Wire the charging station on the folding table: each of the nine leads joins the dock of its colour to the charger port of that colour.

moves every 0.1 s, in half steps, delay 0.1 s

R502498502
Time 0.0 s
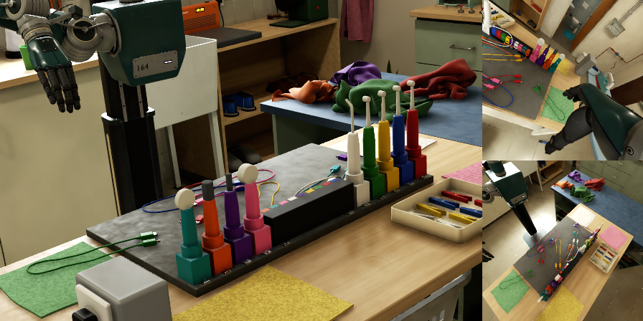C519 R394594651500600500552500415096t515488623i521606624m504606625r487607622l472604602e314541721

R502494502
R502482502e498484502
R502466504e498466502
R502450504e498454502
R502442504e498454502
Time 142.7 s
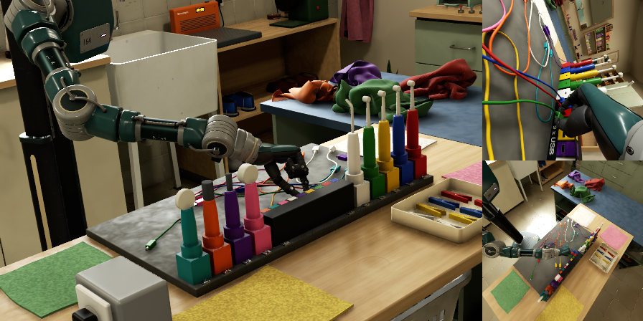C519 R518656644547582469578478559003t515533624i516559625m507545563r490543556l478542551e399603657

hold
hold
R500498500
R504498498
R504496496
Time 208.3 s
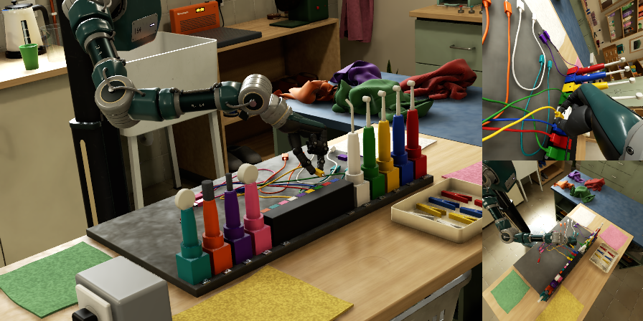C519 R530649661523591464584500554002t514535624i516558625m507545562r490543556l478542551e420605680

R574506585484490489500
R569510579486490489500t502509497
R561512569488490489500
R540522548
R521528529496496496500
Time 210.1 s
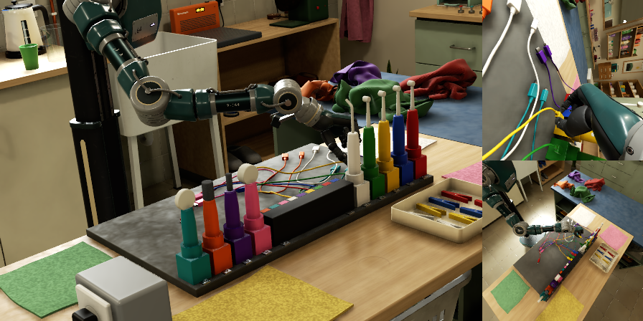C519 R551655683536582456578500563002t514535624i516558625m507545562r490543556l478542551e435610693

R508500494502500502500
R521500479506500506500
R529500471506500506500
R529498473506498504500
R519500483
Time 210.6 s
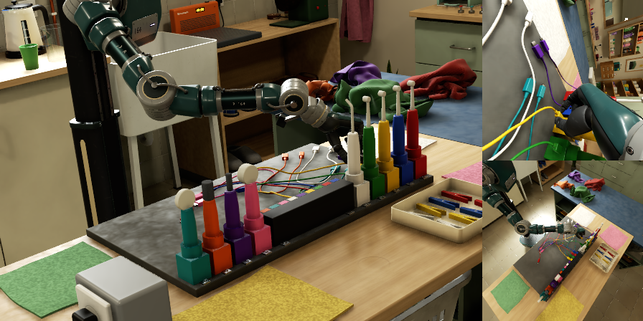C519 R555655680533584458578500563002t515535624i516558625m507545562r490543556l478542551e441606694

R508496492
hold
hold
hold
hold
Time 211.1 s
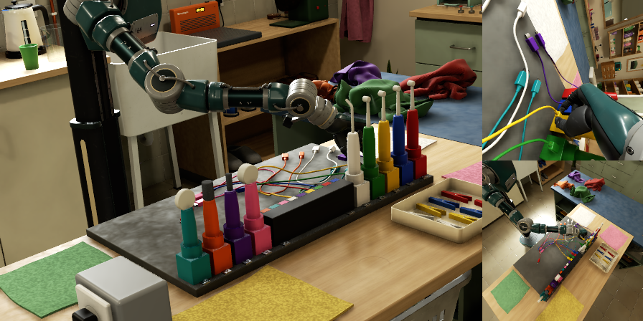C519 R558655677533585460577500564002t515535624i516558625m507545562r490543556l478542551e445604695

R500500500
R502502496
R504500494
R504498496t500509498i501491497
R502498498
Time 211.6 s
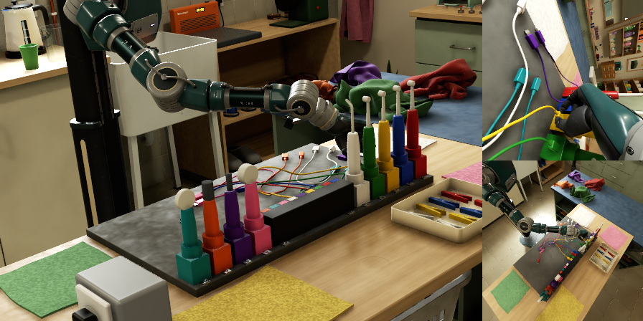C519 R558656676533585460577500564002t515535624i516558625m507545562r490543556l478542551e446603696

R502498498
R500498496
R502496494t501512496i502488496m500500501
R502498492t500514495i502486495
R505498488t500516494i503484494
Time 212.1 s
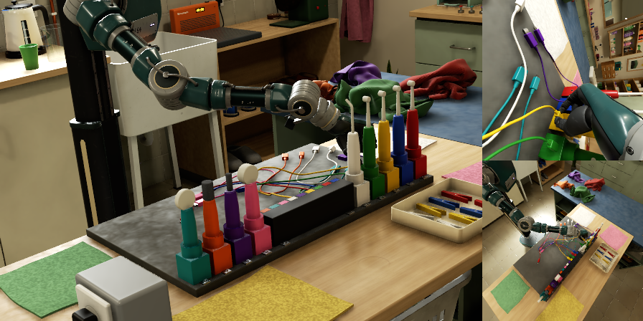C519 R559656675533585460577500564001t516535624i516558625m507545562r490543556l478542551e447602696

R505500486t500518493i504481492
R507500486t500520492i504479491
Rt499521492i502478490
Rt500520492
hold
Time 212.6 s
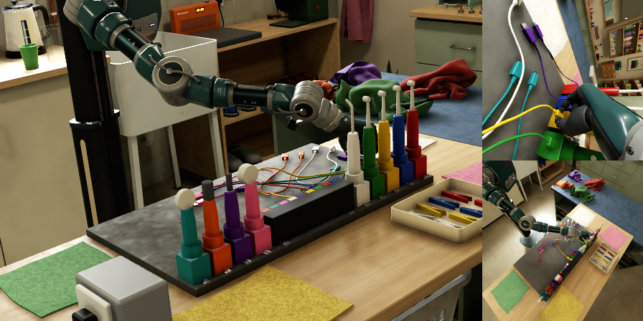C519 R560656673533586460577500564000t516536624i518558625m507545563r490543556l478542551e450600697

R500496496
hold
hold
R502494494t502525489i503473487
R506492492t502526488i503472486
R509492488
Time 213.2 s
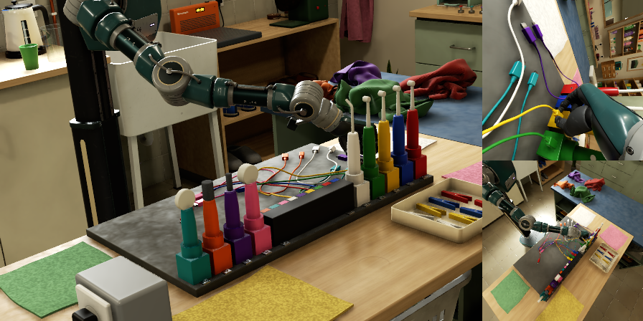C519 R560656673533586460577500564000t516536623i518558625m507545563r490543556l478542551e450600697

R509496486t501526488i505472486
R505498486
hold
hold
R503498488498502500500t498529486i506468482
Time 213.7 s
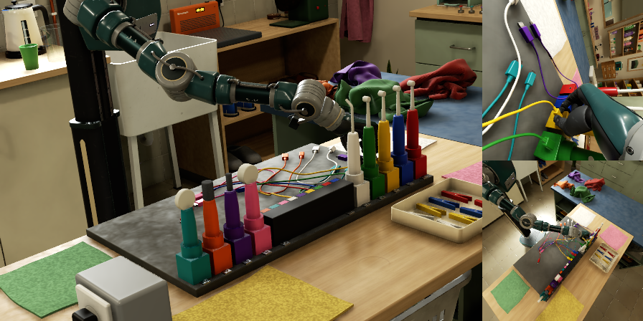C519 R561655673533586461577500564000t519537623i517558625m507545563r490543556l478542551e452598698

R503500488t497530486i506467482
Rt497530485i506467481
R503500488t500531485i506468482
hold
R504500490
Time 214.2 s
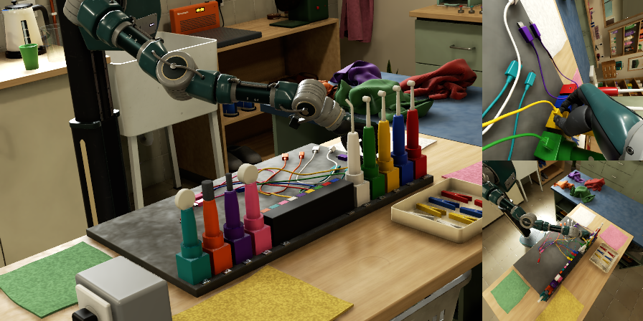C519 R561656673532586461577500564000t520537623i517557625m507545563r490543556l478542551e453598699

R503498488
R499498486
R499498486
R501500488
hold
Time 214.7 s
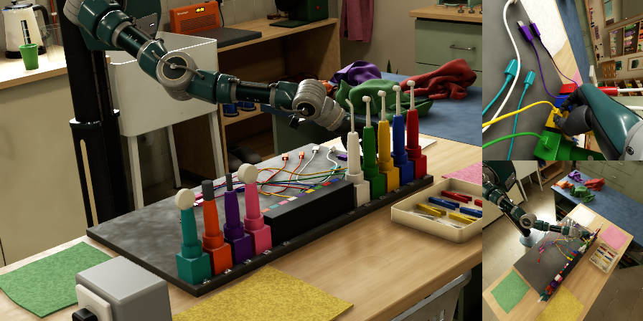C519 R561655672533586460577500564000t520536623i517557625m507545563r490543556l478542551e453598699

hold
R498498498
R496498502t499524489i504475488
Rt499509497i501491497
Rt501500500i500501500
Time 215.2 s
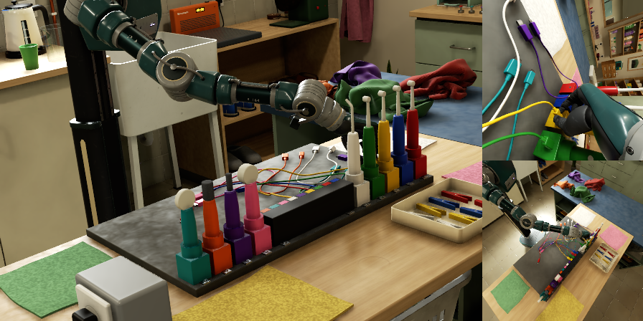C519 R561656672533586460577500564000t519536623i517557625m507545563r490543556l478542551e452598698

Rt501499500i500501500
Rt500498500i500501500
Rt500498500i500501500
Rt500497500i500502500
Ri500502499
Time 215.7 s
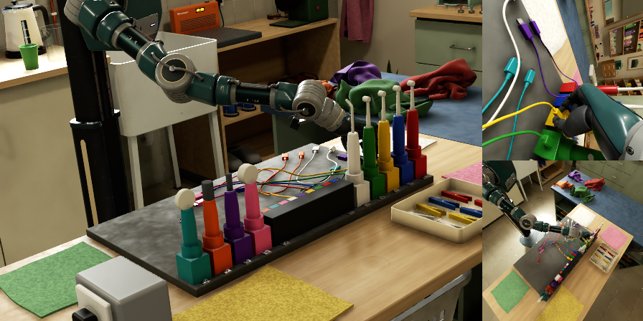C519 R561656672533586460577500563004t520533624i516561625m507545563r490543556l478542551e452599698

hold
Rt497498500i499501500m500498503r500498503l500498503
Rt496498501i499502501m500498507r500497504l500499503
Rm500499507r500498507l501498506
Rt497499500l501499503
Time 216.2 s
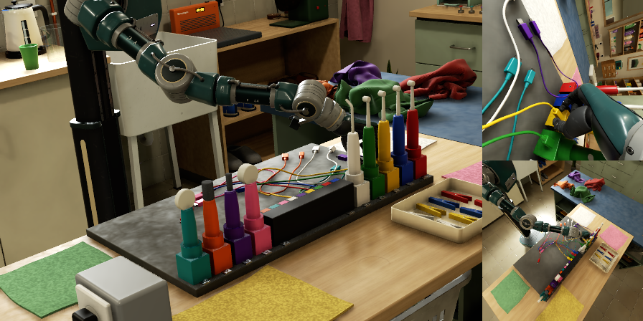C519 R561656672533586460577500563008t518530624i516563625m507543566r490541559l478541553e452599698

Rr500500504
Rt499500500m500500502r500500502l500500502
Rr500500502
Rm499500502r500500502
Rm499500502l500500502
Rm500500502
hold
R498496504l501499501
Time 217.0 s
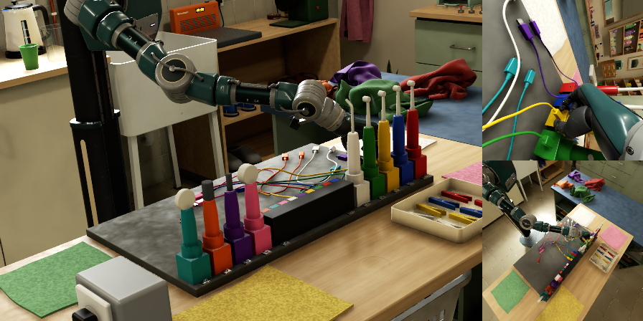C519 R561656672533586460577500563009t515529624i516564626m507543574r490540566l478540559e452599698

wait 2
R489478512
R483456519
R475434523
R475420525
R477406523e474484461
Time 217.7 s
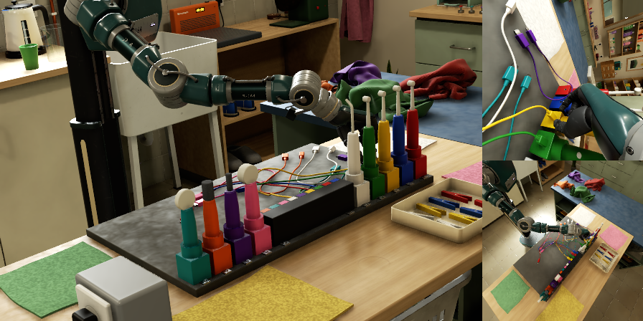C519 R559648674533585460577500563009t515529624i516564626m507543574r490540566l479539560e446600693

R479398519
R479394515
R479392515
R479394515
R481392515
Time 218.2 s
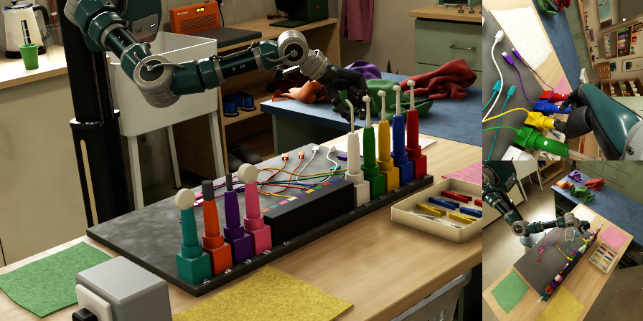C519 R554624679533585460577500563009t515529624i516564626m507543574r490540566l479539560e441596685

R481394517
R481396515
R481404513
R483416513
R487434511
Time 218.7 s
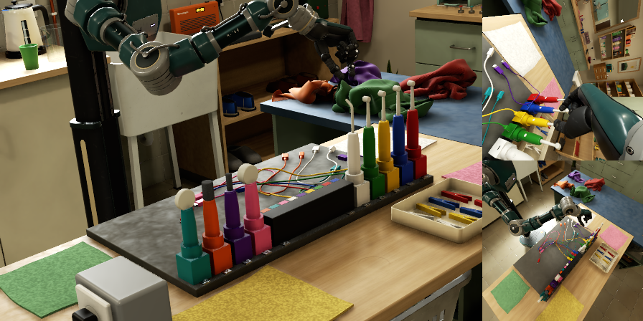C519 R549598682533585460577500563009t515529624i516564626m507543574r490540566l479539560e442587680

R492452510
R496472506
hold
hold
hold
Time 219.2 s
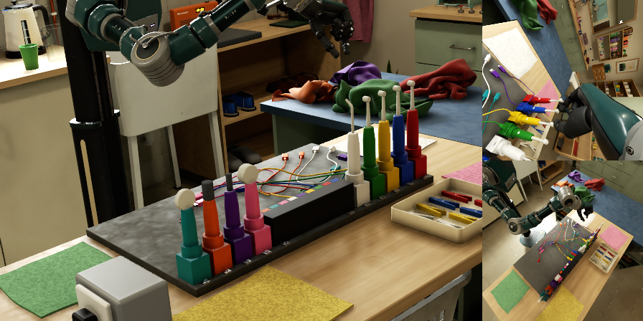C519 R548588683533586460577500564009t515529624i516564626m507543574r490540566l479539560e443582679

hold
hold
hold
R500500504
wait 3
B502501502
B509506508
B519513517
B529521527
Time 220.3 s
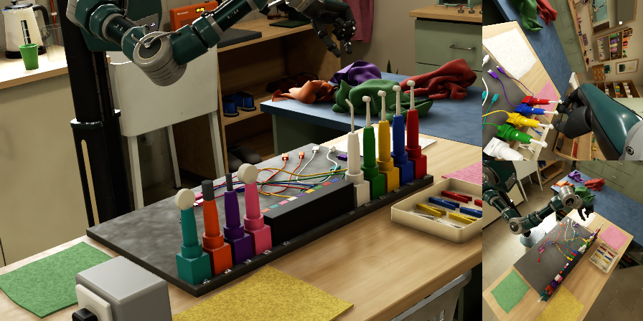C519 R550587685533586460576500564009t515529624i516564626m507543574r490540566l479539560e445582680

B537527535
B543532540
B546534542
B546534543
B544533542
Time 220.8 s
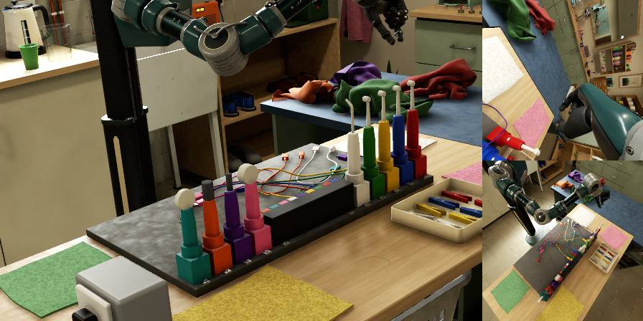C519 R588588712538586465568500574009t515529624i516564626m507543574r490540566l479539560e480582692

B540529538
B534525531
B525518524
B516511515
hold
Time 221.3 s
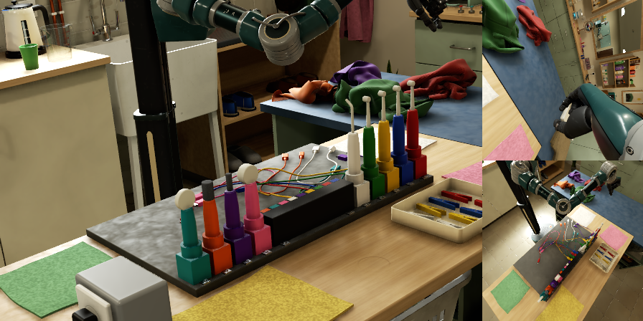C519 R616588739541586469559501581009t515529624i516564626m507543574r490540566l479539560e514582708

hold
hold
hold
hold
hold
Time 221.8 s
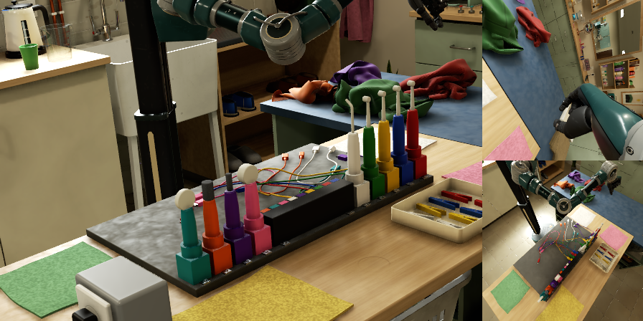C519 R616588739542586470559500581009t515529624i516564626m507543574r490540566l479539560e516582709

hold
hold
hold
hold
R496502504500508500500t500499500i500501500
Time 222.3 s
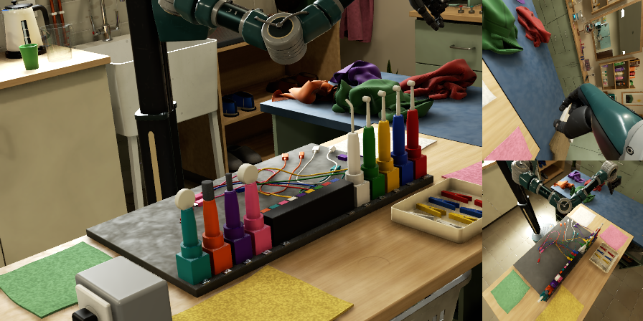C519 R617588739542586470558500581009t515529624i516564626m507543574r490540566l479539560e516582709

R492506502500518500500t500497500i500503500
R488510501500528500500
R484512501500536498500i499502500
R484514501500540498500
R484516501498542500500
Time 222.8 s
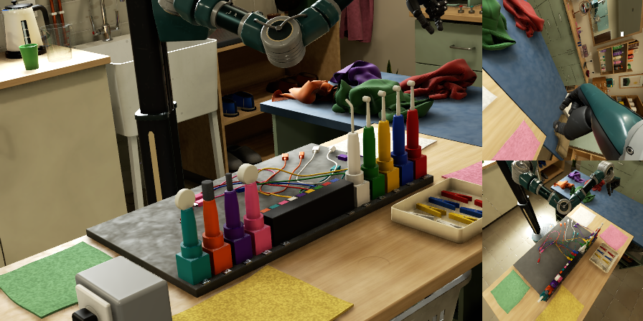C519 R614590739535586462574500567013t515527624i515567626m507543574r490540566l479539560e516584709

R486514501498542500500
R484516501500542500500
R484514501500542500500
R484514499498542500500
R486514499498542500500
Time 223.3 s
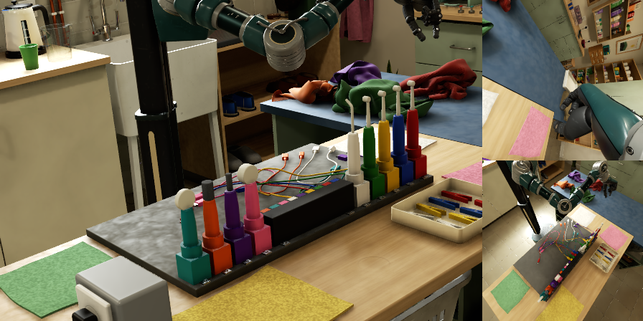C519 R610594738519585452593500536014t515527624i515567626m507543574r490540566l479539560e516587712

R486516499498542500500
R486514497500542500500
R486514499500540500500
R484516497498542500500
R484516497498542500500
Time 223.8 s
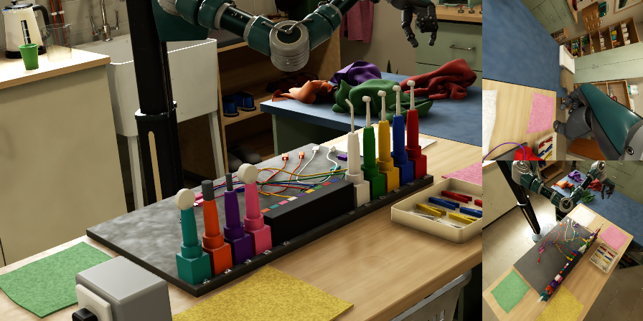C519 R606598737501585448600500501014t515527624i515567626m507543574r490540566l479539560e519589718

R486514497498542500500
R486514497500542500500
R486514497500542502500
R486514495500542502500
R486514495498540500500
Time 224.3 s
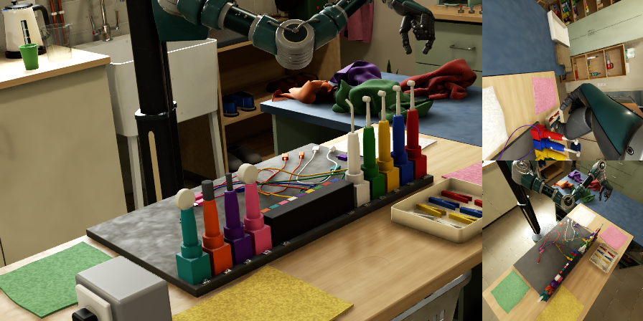C519 R602602735481585451594501465014t515527624i515567626m507543574r490540566l479539560e523589725

R486516495498540500500e513494525
R486514497498538500500e515480515
R488512499500534500500e521436487
R488512497500534500500e521402471
R484514491500538502500e523392481
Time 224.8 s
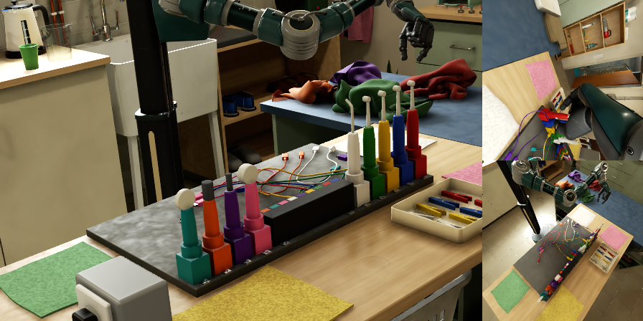C519 R599606735466585459577500437014t515527624i515567626m507543574r490540566l479539560e527584728

R482516491500542502500e520414503
R484514491500542500500e519434517
R484514493500542500500e517450525
R484514493500542500500e517460531
R482514493500542500500e513470531
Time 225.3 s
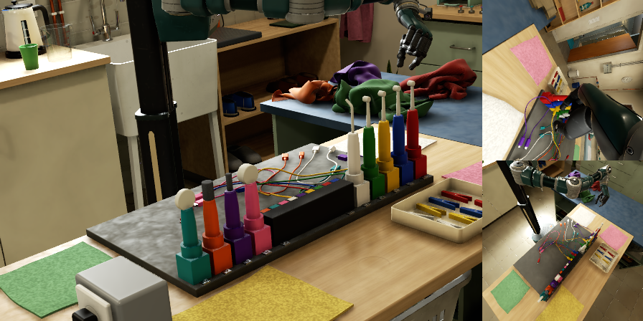C519 R595610732453584473550500413014t515527624i515567626m507543574r490540566l479539560e531564727

R482514491500542500500e513478533
R482514491500542500500e510480534
R482514493500542500500e510488536
R480516493500542500500e510492536
R480516493500540502500e510500540
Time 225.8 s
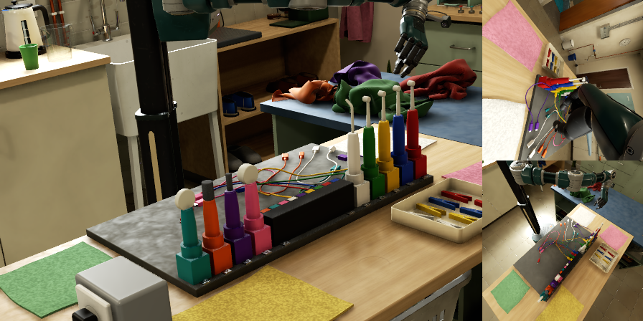C519 R591614730446584492515500401014t515527624i515567626m507543574r490540566l479539560e534558735

R478516489500540502500
R472522489500542500500e507506526
R463528486500542500500e506504510
R457532484500542500500e498504492
R447544482502542502500e489514470
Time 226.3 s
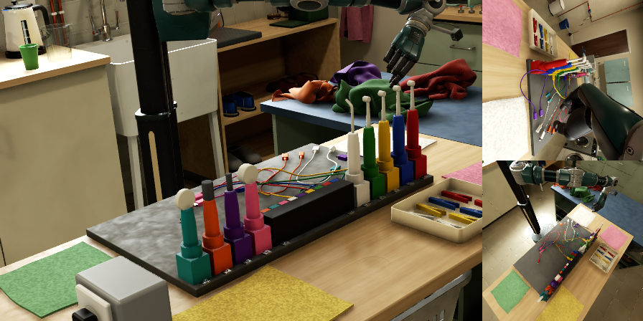C519 R585620728447584511479500402014t515527624i515567626m507543574r490540566l479539560e535557740

R437554477500542502500e486520449
R431558475500542502500e477522435
R427562475502542502500e473524431
R425564477502542502500
R425562477502542502500
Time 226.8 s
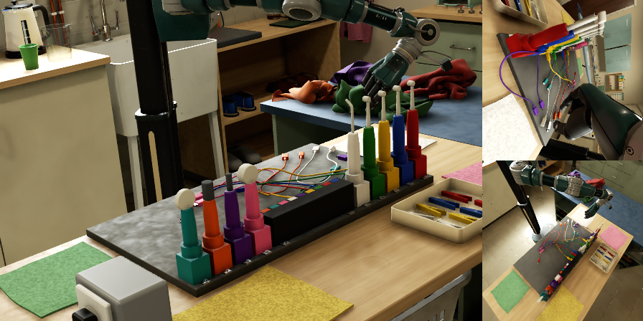C519 R569635722453583531445500416014t515527624i515567626m507543574r490540566l479539560e531560726

R427562477502540502500
R431564477502536502500
R447560484502528500500
R466552493500518500500
R484538497500508500500
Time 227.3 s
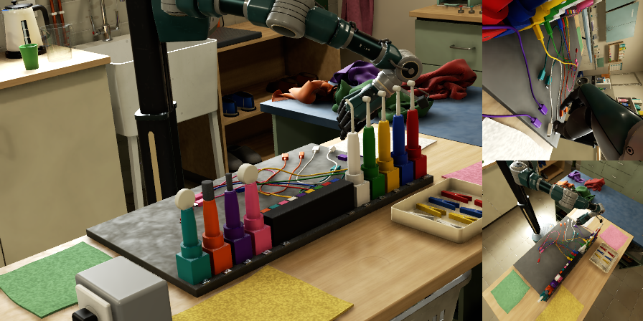C519 R554651717464582544423500437014t515527624i515567626m507543574r490540566l479539560e521567710

hold
hold
R498498502500500500500
hold
hold
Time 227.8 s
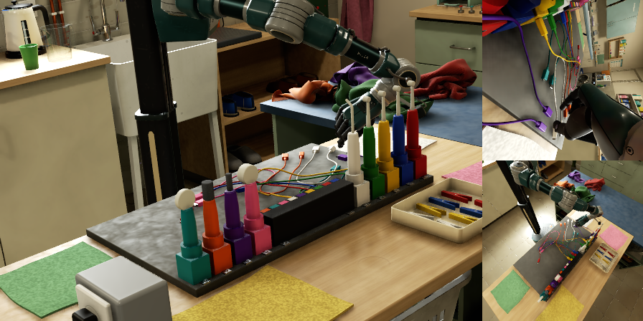C519 R553654717464582545421500438014t515527624i515567626m507543574r490540566l479539560e520570710

R498500504498492500500
R498502504498482502500e509498516
R498506504498472502500
R496510502498468502500
R496524502496468502500
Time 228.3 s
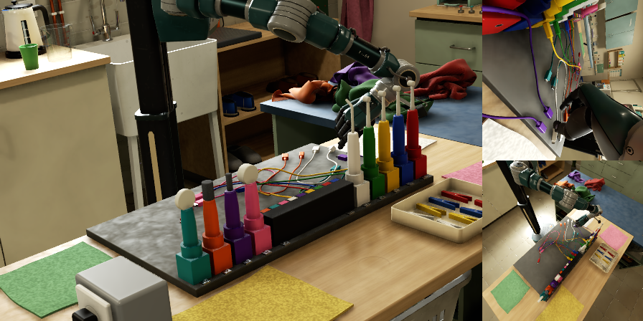C519 R553655717458582539430499428014t515527624i515567626m507543574r490540566l479539560e522570712

R496536502496472502500
R496540502498482500500
R496536502
R498520502
R498510504t501500500
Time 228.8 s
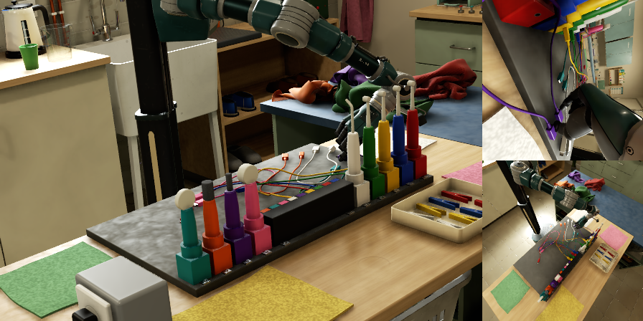C519 R553663716452582531443497418013t513527624i515567626m507543574r490540566l479539560e524574716

hold
hold
R498502502t504499501i501499500
R500496500500498502500t503502501i501496500
Rt503504501i501494500
R500496502498498500500t502506500i500494500
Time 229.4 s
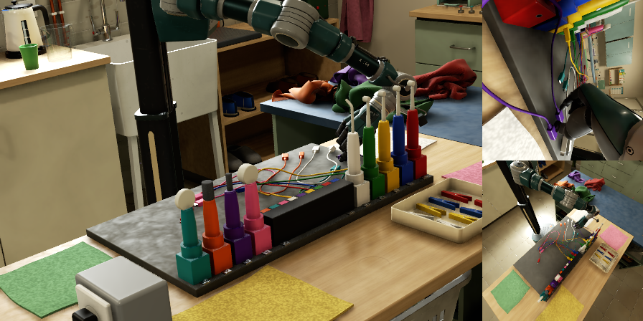C519 R553663716451582531443497418013t513527624i515566626m507543574r490540566l479539560e524575717

Rt501507500i500494500
Rt501507500i500494500
Rt501506498i501494498l500500499
Rt503516494i503485494m500500498r500500498l500500498
Rt503525490i504477490m500500497r500500497l501500497
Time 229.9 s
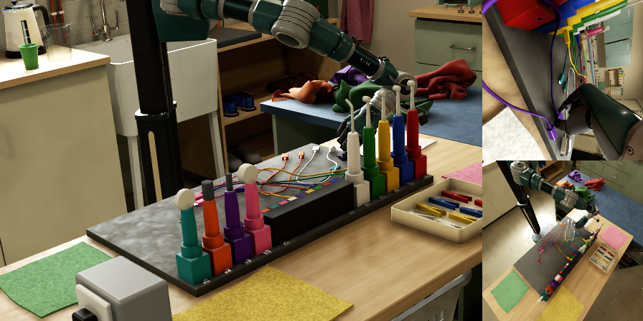C519 R553663716451582530444496417005t514531625i515560626m507543574r490540566l479539560e524575717

Rt502517494i502485494m500500497r500500497
Rt502512496i502489496m500500497r500500497l501501497
Rm500500497r500500497
Rm500500497r500500497l500500498
Rm500500497r500500497l500500498
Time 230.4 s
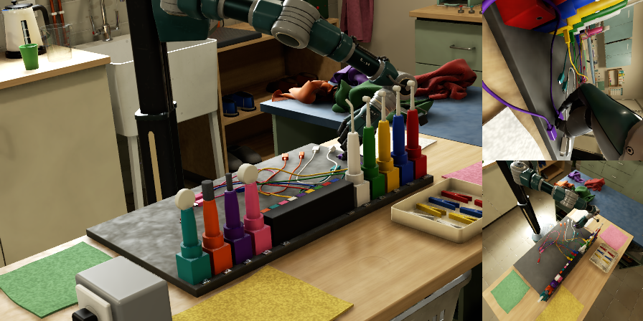C519 R553663716451582530444496417004t514532624i516559625m507543570r490540562l479540556e524575717

hold
R506496492m500500497r500501497l500501498
R523492477
R532472465t503513496m500500497l500501498
R529440467500496500500e510476508
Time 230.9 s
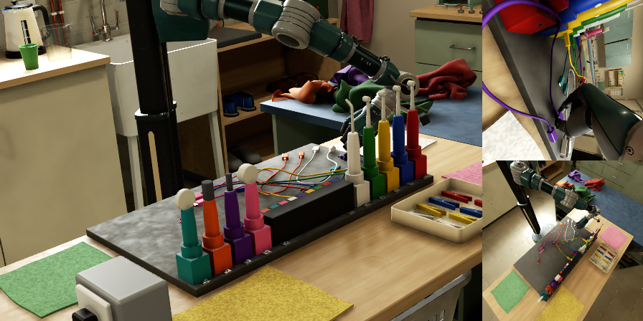C519 R555662714451582530444496417004t514532624i516559625m507544565r490541558l479540553e525576718

R515426473500486500500m500501498r500501499l500501499e505448488
R499440478500472500500
R487468483498462500500
R485484485498460500500r499501499
R485492487500460500500
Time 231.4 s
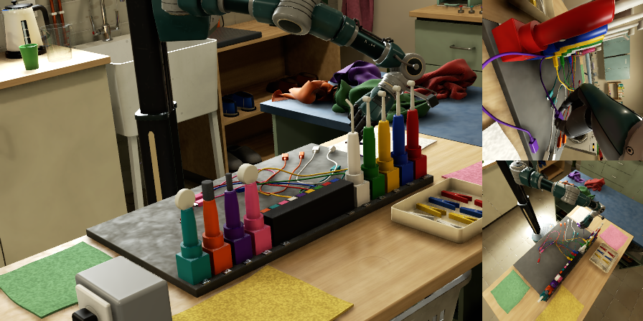C519 R558650706447582521458496409005t514532624i516559625m507545563r490542557l478541551e524565715

R482496489500458500500
R483498487500458500500e481486471
R483498487500458500500
R483498487500460500500e477494469
R481496487498460500500e473494467
